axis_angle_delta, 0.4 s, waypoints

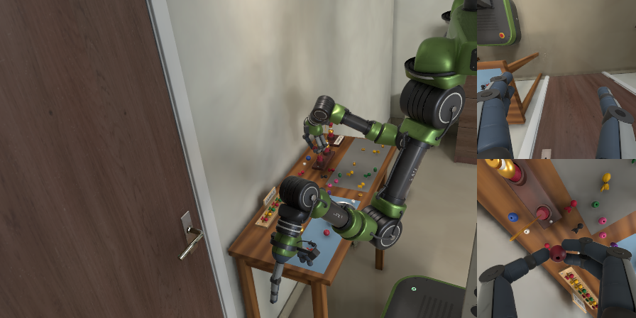R 594 -128 912, 0 1 -100, -89 45 0, 16, tips 0 -17 129, 12 16 131, -12 16 131. L 303 661 1036, 0 0 -100, 13 99 0, 126, tips 0 75 145, 12 -74 147, -12 -74 147. Base. Camera -116 1335 1880, 52 -68 -51, -83 -53 -15

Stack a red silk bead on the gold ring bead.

right position: 0.4 -6.8 8.4; rotation: -0.06 0.25 -0.97 3.0; gripper: 0.1; thumb: 0.0 0.2 -0.1; index: 0.0 -0.2 -0.1; middle: 0.0 -0.2 -0.1
left position: 0.0 0.0 0.0; rotation: 0.74 -0.66 -0.09 0.1
base: 0.0 0.0 0.0
